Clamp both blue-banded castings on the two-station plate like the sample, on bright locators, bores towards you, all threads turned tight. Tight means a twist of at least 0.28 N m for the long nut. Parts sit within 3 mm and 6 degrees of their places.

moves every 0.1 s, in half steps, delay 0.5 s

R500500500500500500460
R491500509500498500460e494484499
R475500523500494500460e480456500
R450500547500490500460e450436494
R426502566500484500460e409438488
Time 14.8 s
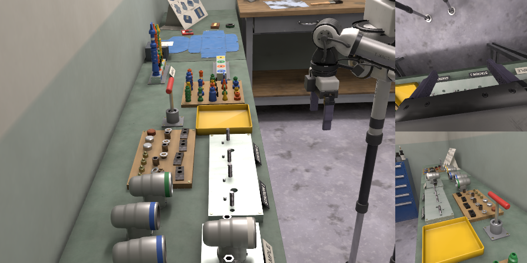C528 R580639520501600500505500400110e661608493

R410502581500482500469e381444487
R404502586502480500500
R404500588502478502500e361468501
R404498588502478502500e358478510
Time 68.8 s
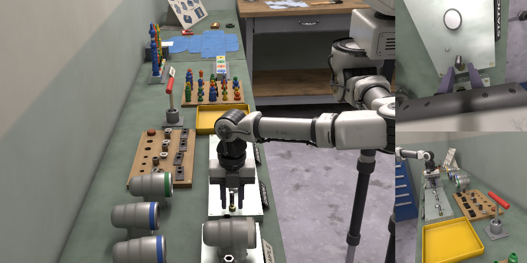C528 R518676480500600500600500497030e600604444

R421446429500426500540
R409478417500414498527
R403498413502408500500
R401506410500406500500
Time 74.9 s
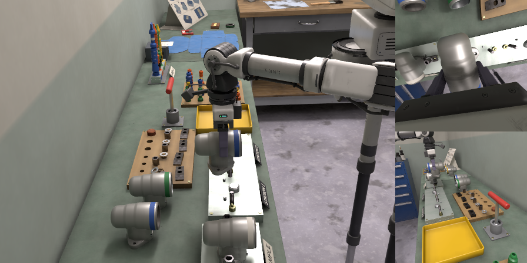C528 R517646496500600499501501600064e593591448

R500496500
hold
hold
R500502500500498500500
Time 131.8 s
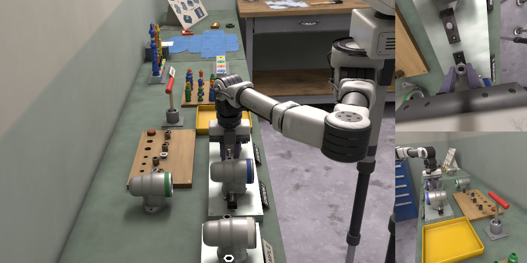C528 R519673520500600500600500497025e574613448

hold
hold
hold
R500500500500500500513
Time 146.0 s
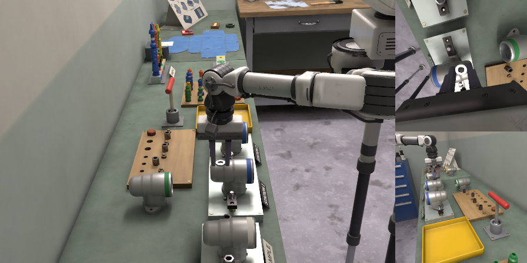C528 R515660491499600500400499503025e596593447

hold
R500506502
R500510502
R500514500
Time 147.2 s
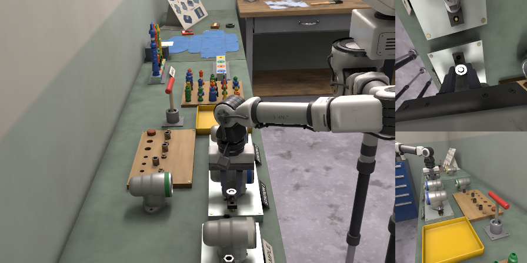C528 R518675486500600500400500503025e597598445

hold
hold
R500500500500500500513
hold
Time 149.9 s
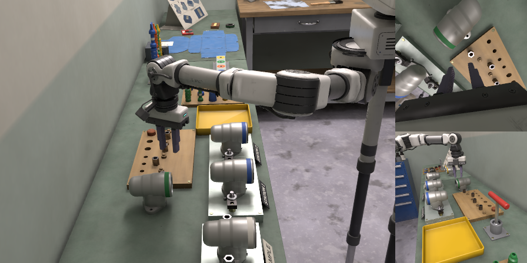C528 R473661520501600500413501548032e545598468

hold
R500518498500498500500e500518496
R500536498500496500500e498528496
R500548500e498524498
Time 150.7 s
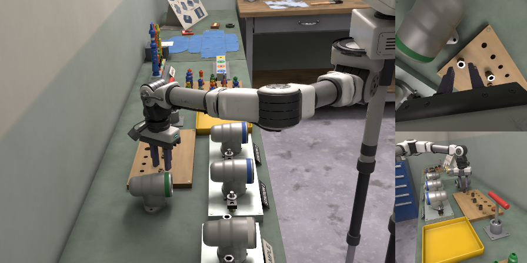C528 R470677522500600500414500551032e542606469

R500500500500500500468
hold
hold
hold
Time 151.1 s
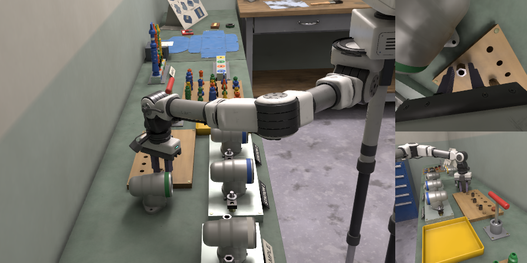C528 R470684522500600500414500550032e542609469

hold
hold
hold
hold
R500476500
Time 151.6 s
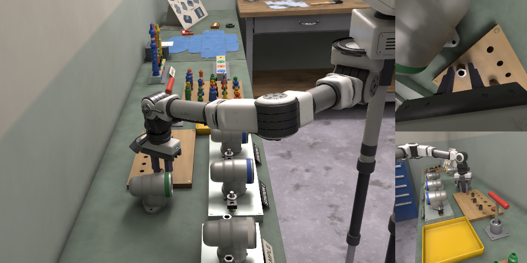C528 R470684522500600500414500550019e542609469

R502450500
R506414497500496500500
R515392490500492500500
R533384476500484500500
R554394464500474500500
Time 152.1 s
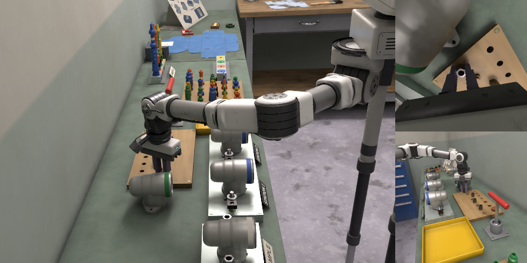C528 R470682522500600500414500550018e542608469

R577422444500462498500
R594452432500454498500
R603484423500450498500
R607506421500448498500e621490447
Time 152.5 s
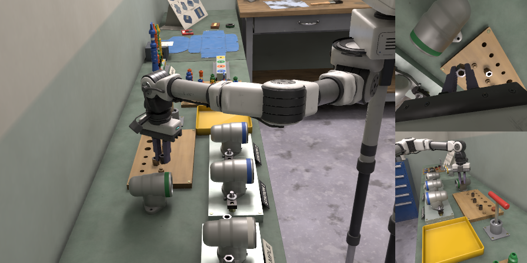C528 R473662519499600500411500545018e547597467

R607520421500446498500
R605530423502446498500
R592548430500452498500
R577566442500460498500
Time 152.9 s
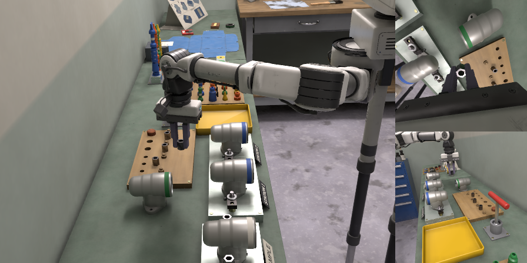C528 R491650506499600500401499516018e567588457

R546570465500476498500
R520558484500490500500
R504534496
hold
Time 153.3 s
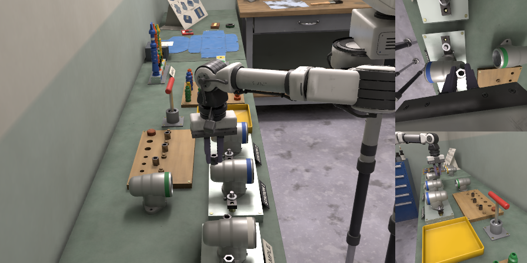C528 R512656491500600500402500479018e592588449

hold
hold
R498506500
R498514500
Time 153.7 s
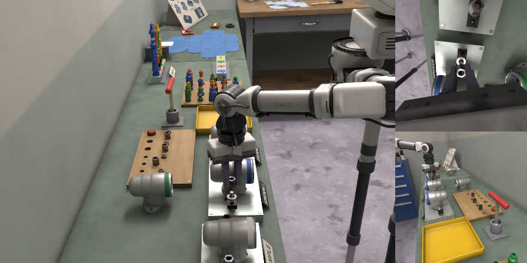C528 R518668486500600500405500469018e598592447

R498516500
R498514500
R500510500
R500508500
R500508500
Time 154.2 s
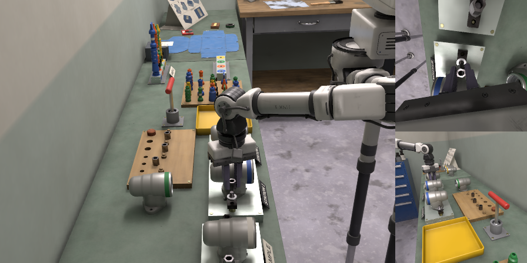C528 R518669486500600500405500469018e598593447

R500506500
hold
hold
R498502500500546500500
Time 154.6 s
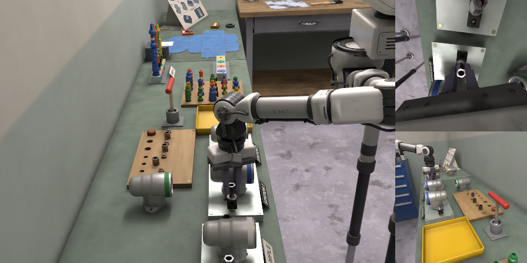C528 R518672486500600500405500469018e597594446

R498502500500592500500e501524494
R498502500500614502500
R498502500500616502500
R498502500498618502500
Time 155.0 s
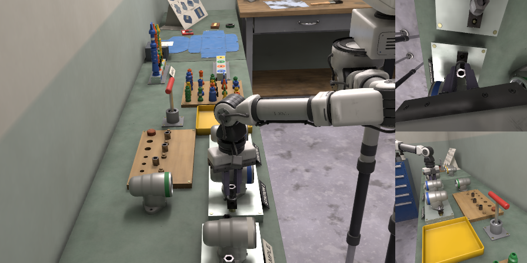C528 R518672486500600500405500469018e597594446

R498502500498618502500
R500502500498618502500
R500502500500616502500
R500502500500616502500
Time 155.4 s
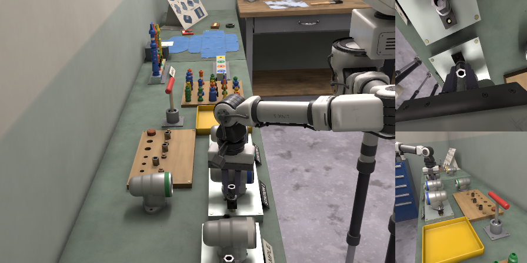C528 R518673486500600500408500539018e597598445

R500502500500616502500
R500502500500616502500
R500502500500616502500
R500502500500618502500
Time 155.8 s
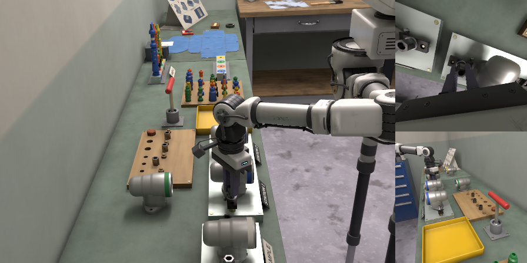C528 R518673486501600500467500594018e597601445

R500502498500618502500
R500502498500616502500
R500502498500616502500
R500502498500616502500
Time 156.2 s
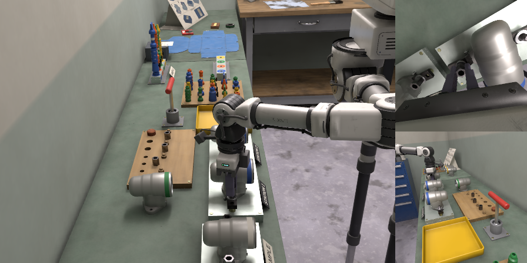C528 R518673486501600500547500588018e597604444

R498502498500616502500e506518497
R498502498500616502500
R498502498500616502500
R498502498500616502500
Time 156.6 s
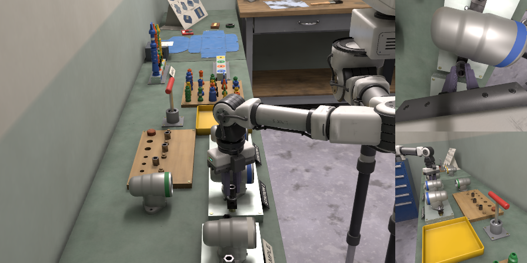C528 R518673486501600500597499525018e597606444

R498502498500616502500
R498502498500616502500
R498502498500616502500
R498502498500616502500
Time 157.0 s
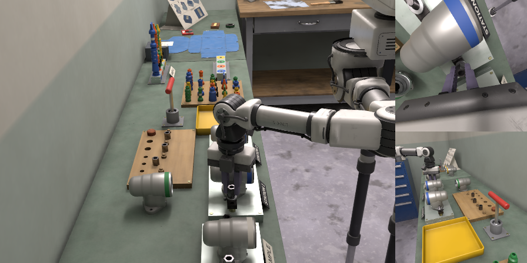C528 R518673486501600500584499445018e597609444

R498502498500608502510
R498502498500570502500
R498502498502528502500
hold
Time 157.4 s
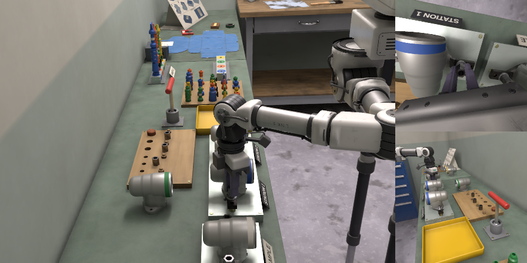C528 R518673486501600500516499401018e597610444

hold
R500500500500500500500
R500498500500492500500
R500500500500452500500
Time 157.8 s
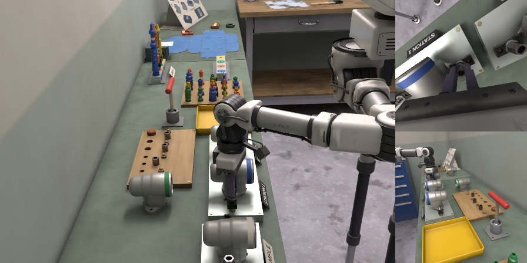C528 R518673486500600500465500406022e598611443

R500500500500406500500e500498500
R500500500500382500500
R498500502500378500500
R500500500502378500500
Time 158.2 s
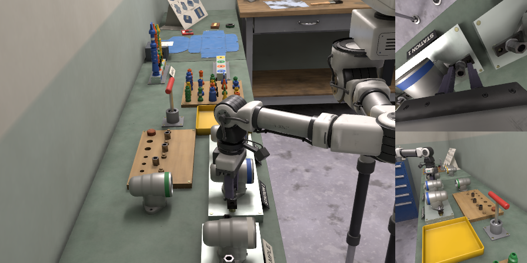C528 R518673486500600500470500405028e598611443

R500500500502378500500
R500500500502378498500e500494500
R500500500502378498500
R500500500502376500500
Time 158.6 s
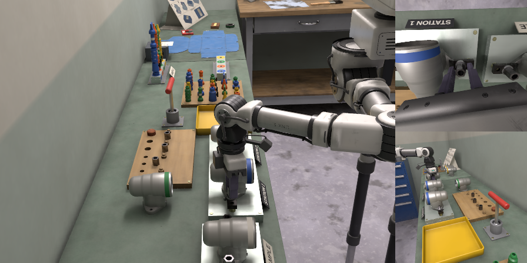C528 R518673486500600499549500413028e598610444

R500500500500376500500e500496500
R500500500500378500500
R500500500502378500500
R500500500502378500500
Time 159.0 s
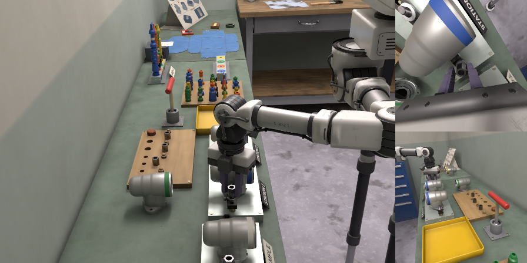C528 R518673486500600500596500470028e598608444

R500500500502378498500
R500500500500378498500
R500500500500376500500
R500500502500376500500e498492502
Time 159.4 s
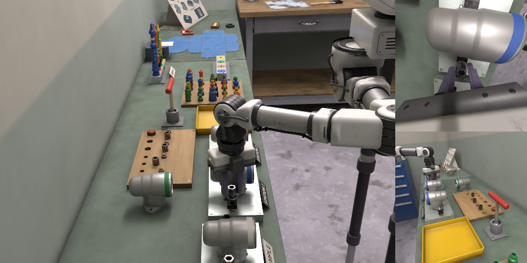C528 R518673486500600500584500554028e598607444

R500500500502378500500
R500500500502378500500
R500500500500378500500
R500500502500378500500
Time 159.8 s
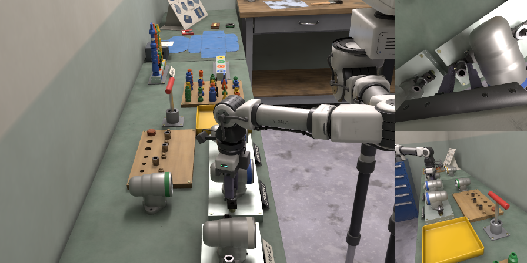C528 R518673486500600500501500600028e597603444

R500500500502378500500
R500500500502376500500
R500500500502384498472e498486504
R500500500500426498500
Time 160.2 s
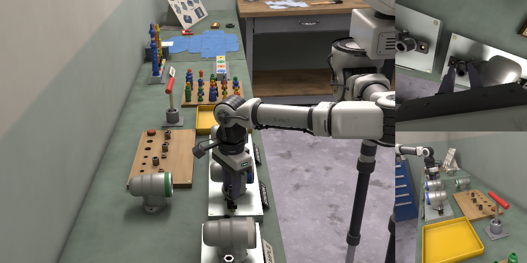C528 R518673486500600500432500573028e597601445

hold
R500500500500496500500
hold
hold
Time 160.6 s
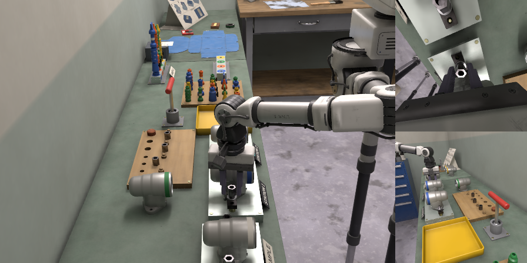C528 R518673486500600500400500496028e597597446

hold
hold
R498500500500548502500
R498500500500596502500
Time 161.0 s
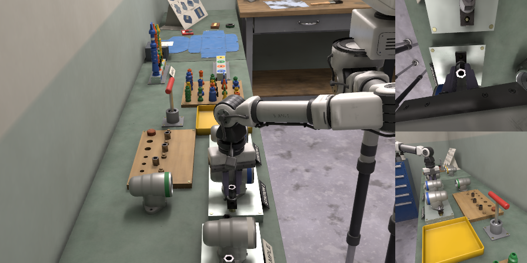C528 R518673486500600500401500484018e597596446

R498500500500620502500
R498500500500622502500
R500500500500624502500
R500500500500624502500
R500500500500622502500
R500500500500622502500
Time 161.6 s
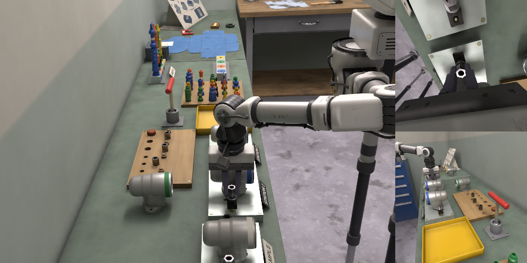C528 R518673486500600500403500526018e597598445

R500500500500622502500
R500500500500624502500
R500500500500624502500
R500500498500622502500
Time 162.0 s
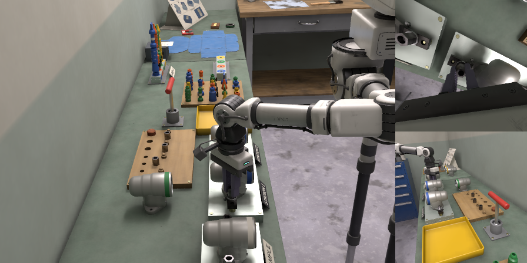C528 R518673486501600500458500591018e597602445

R500500498500622502500e506518497
R500500498500622502500
R498500498500622502500
R498500498500622502500
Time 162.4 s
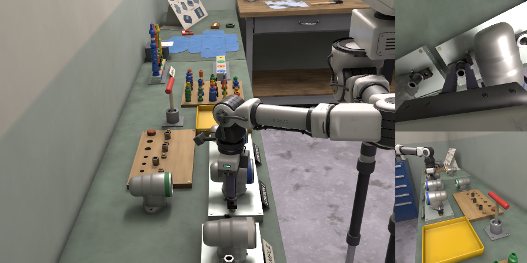C528 R518673486501600500543500590018e597604444

R498500498500622502500
R498500498500624502500
R498500498500624502500
R498500498500622502500
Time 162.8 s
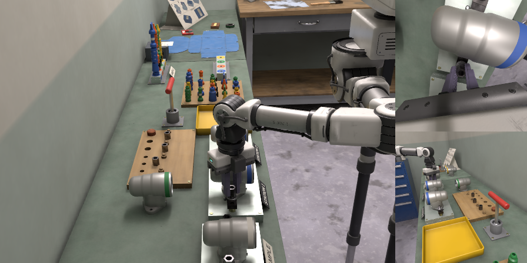C528 R518673486501600500597499525018e597607444

R498500498500622502500
R498500498500622502500
R498500498500622502500
R498500498500614502510
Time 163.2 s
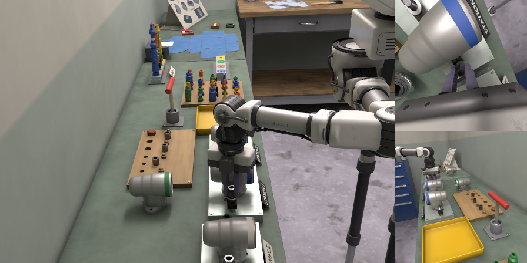C528 R518673486501600500581499442018e597609444

R498500498500574502500
R498500498500530502500
hold
R500500502502492500500
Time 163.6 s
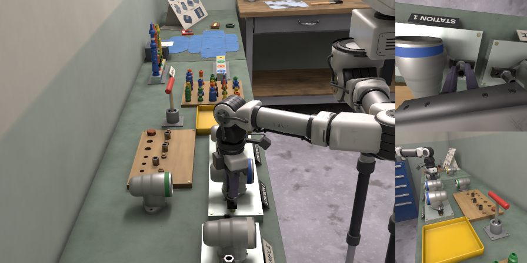C528 R518673486501600500497500400018e597610443

R500500502502452500500e500504500
R500500500500406500500
R500500500500382500500
R500500500502378500500
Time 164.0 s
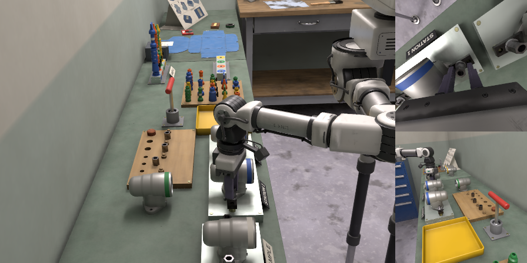C528 R518673486500600500465500406028e598611443

R500500500502378500500e498496502
R500500500502378498500
R500500500502378498500
R500500500500378500500
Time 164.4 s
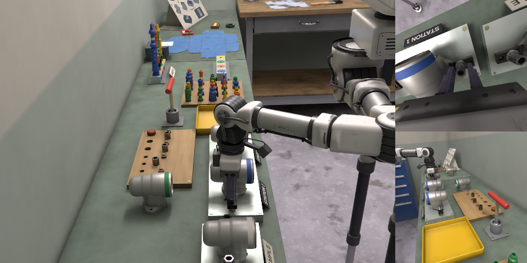C528 R518673486500600500508500400028e598610443

R500500500500376500500e500496500
R500500500502376500500
R500500500502378500500
R500500500502378498500
